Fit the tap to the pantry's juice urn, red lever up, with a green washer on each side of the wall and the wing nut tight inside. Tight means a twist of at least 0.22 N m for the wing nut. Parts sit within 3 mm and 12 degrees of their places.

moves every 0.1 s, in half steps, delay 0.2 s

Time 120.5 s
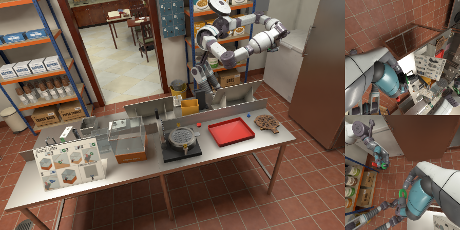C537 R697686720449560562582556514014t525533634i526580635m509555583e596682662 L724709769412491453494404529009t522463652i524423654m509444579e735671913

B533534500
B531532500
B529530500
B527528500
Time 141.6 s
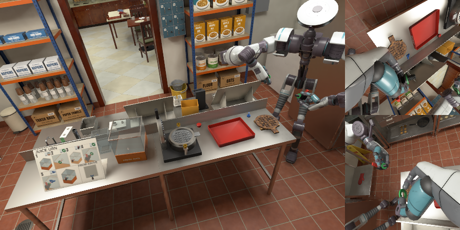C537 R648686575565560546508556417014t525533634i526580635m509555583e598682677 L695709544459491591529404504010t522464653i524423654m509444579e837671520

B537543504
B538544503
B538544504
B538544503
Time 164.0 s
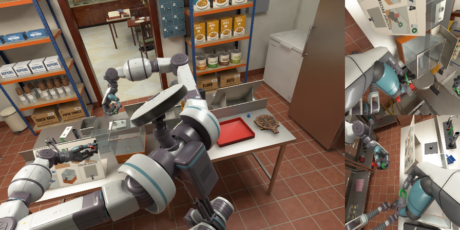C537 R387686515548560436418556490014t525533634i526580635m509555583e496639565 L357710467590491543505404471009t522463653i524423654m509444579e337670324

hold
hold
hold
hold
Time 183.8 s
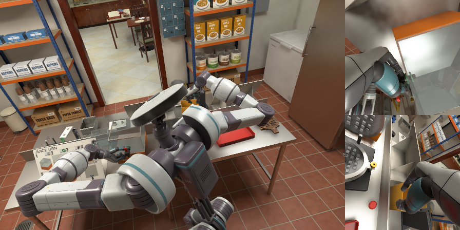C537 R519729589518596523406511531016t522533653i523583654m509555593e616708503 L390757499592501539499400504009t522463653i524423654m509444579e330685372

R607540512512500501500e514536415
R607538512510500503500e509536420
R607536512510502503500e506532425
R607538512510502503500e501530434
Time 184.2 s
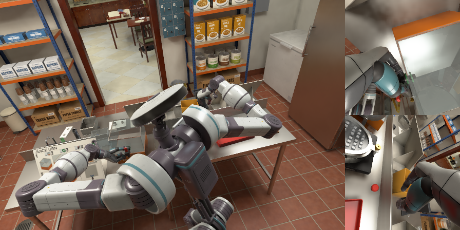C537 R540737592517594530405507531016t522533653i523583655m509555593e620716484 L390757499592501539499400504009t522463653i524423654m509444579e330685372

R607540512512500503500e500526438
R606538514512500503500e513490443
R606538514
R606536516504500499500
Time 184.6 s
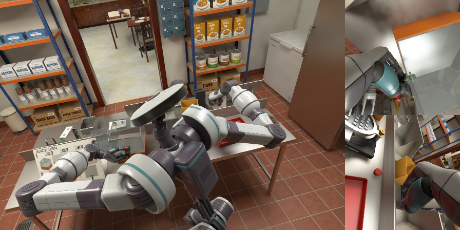C537 R562745595514592537405502532016t522533653i523583655m509555593e620723470 L390757499592501539499400504009t522463653i524423654m509444579e330685372

R605536518e497510489
R606538520e497508495
R604538520e497506503
R604536520e497504510
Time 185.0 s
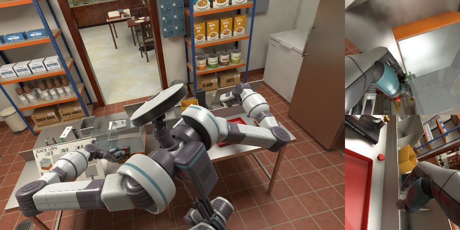C537 R584752598513591540405499532016t522533653i523583655m509555593e622721464 L390757499592501539499400504009t522463653i524423654m509444579e330685372

R604534520e495506517 Lt502478493
R605536518e496502522
R606536520e496500524
R607536518e497496534
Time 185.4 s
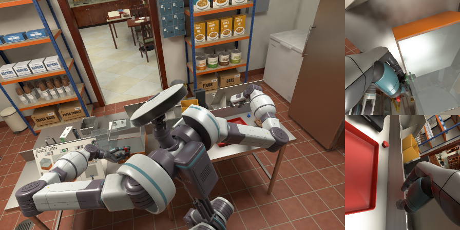C537 R605759602513591540405499532016t522533653i523583655m509555593e621723466 L390757499592501539499400504009t522463653i524423654m509444579e330685372

R604536520e495496540
R597534518
R563522513
R526508505
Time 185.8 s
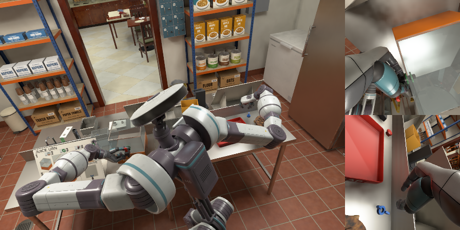C537 R627767606512591540405499532016t522533653i523583654m509555593e620722472 L390757499592501539499400504009t522463653i524423654m509444579e330685372

hold
hold
hold
R499516504512500495500
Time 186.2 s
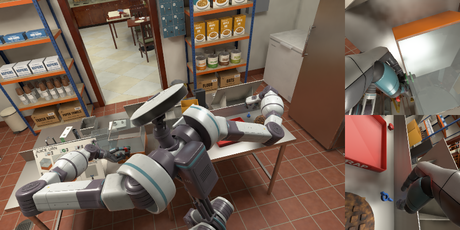C537 R635770607513591540405499532016t522533653i523583654m509555593e620722476 L390757499592501539499400504009t522463653i524423654m509444579e330685372

R500532506525500490500
R502544507532502488500e484550452
R500542506534500488500e489536449
R500542508534500488500e503508451
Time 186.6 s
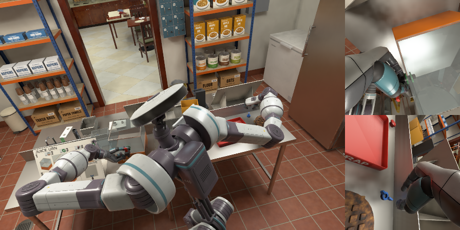C537 R635772608516587547405500532016t522533653i523583654m509555593e618726473 L390757499592501538499400504009t522463653i524423654m509444579e330685372

R500540508534500490500e523468454
R500540506532500490500e529452462
R501538502527500491500e521462475
R501534504520500493500e507486488
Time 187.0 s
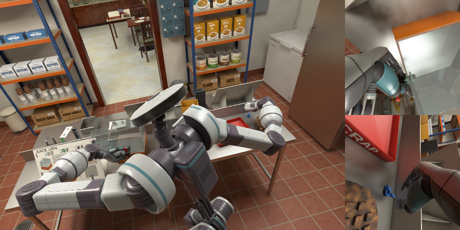C537 R635780611523572565405500532016t522533653i523583655m509555593e619727464 L390757499592501538499400504009t522463653i524423654m509444579e330685372

R501530504514500495500e499506498
R500528506509500496500e493514502
R498526506509500498500e493514502
R499516504
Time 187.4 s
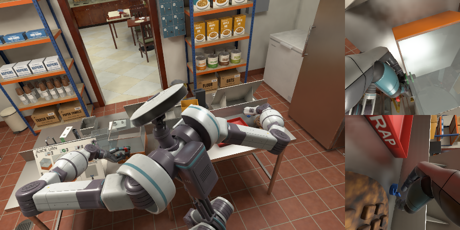C537 R636786612526561575406501533016t522533653i523583655m509555593e622723461 L390757499592501538499400504009t522463653i524423654m509444579e330685372

R500508500
hold
hold
hold
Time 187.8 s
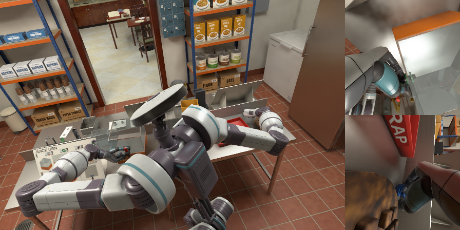C537 R636790613527558577406500533016t522533653i523583655m509555593e621725461 L390757499592501538499400504009t522463653i524423654m509444579e330685372

R501498498t500503500i500498500
R501498496t500505500i500496500
R501498496e504492499
Rt500504500i500496500
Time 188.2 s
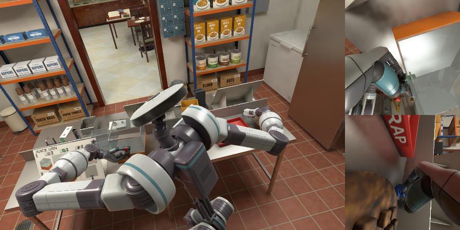C537 R636789613527558577406500533014t522534653i523582655m509555593e621725461 L390757499592501538499400504009t522463653i524423654m509444579e330685372

Rt500503500i501496500
Rt500503500
Rt499503500i500496500
Rt500503500i500496500
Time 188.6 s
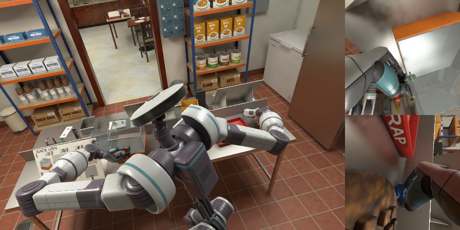C537 R636789613527558577405500533006t522539653i524577655m509555593e621723461 L390757499592501538499400504009t522463653i524423654m509444579e330685372

Rt500504500i500496500
Rt500504500i501496500
Rt500504500i501496500
Rt500504500i501496500
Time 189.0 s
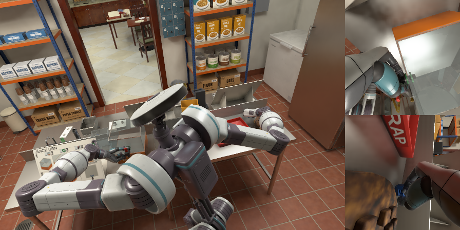C537 R636789613527558577405500533000t522543653i524573655m509555593e621723461 L390757499592501538499400504009t522463653i524423654m509444579e330685372

Rt500504500i500496500
Rt500501499i500499499
Rt500504498i500496498m500500498
Rt501507497i501493497m500499496
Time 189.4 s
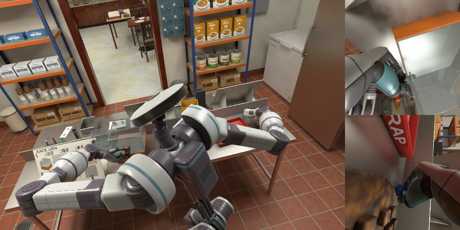C537 R636789613527558577405500533000t521546653i524570655m509555593e621723461 L390757499592501538499400504009t522463653i524423654m509444579e330685372

hold
Rm500500496
Rm500500496
Rm500500496
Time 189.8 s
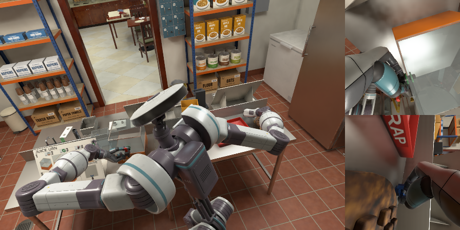C537 R636789613527558577405500533000t522547652i525569654m509554589e621723461 L390757499592501538499400504009t522463653i524423654m509444579e330685372

Rt501505499m500500496
hold
R500498500m500500496
R501488498
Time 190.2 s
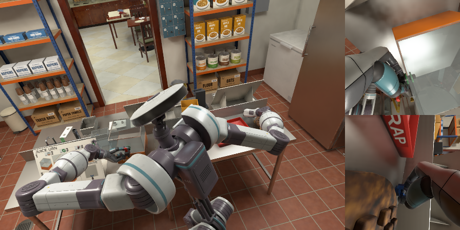C537 R636789613527558577405500533000t521547652i525569654m509554584e621723461 L390757499592501538499400504009t522463653i524423654m509444579e330685372

R502478494t501506498m500500497e510480492
R503466490m500501498e518462488
R502456486e523450485
R494448484e526434480
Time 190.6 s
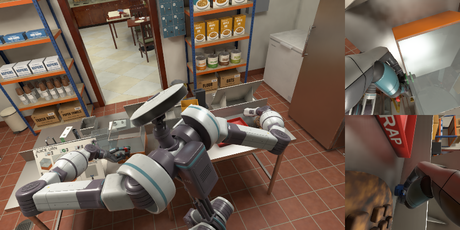C537 R636786612527558577406500533000t521547652i525569654m509554580e622722460 L390757499592501538499400504009t522463653i524423654m509444579e330685372

R483446479e530420481
R461446477494500498500e531402485
R440448476488502499500e529384491
R417448478484502500500e524376502
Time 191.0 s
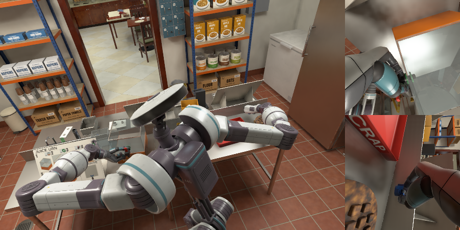C537 R634776608527558577406500533000t522547652i525569654m509555580e627708456 L390757499592501538499400504009t522463653i524423654m509444579e330685372

R405454477482504499500e517374513
R399460481482502499500e509378529
R403466484484502498500e501376544
R411474491486502498500e493382556
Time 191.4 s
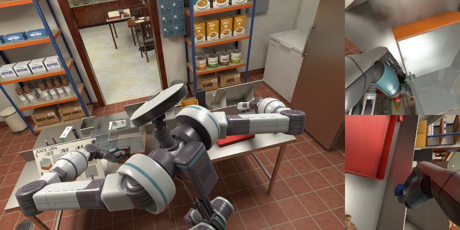C537 R617767603530566569407506535000t521547652i525569654m509555580e632683456 L390757499592501538499400504009t522463653i524423654m509444579e330685372

R422480496487502501500e485390564
R430484498487502501500e477396570
R434486499488502499500e467396576
R438488500490502499500
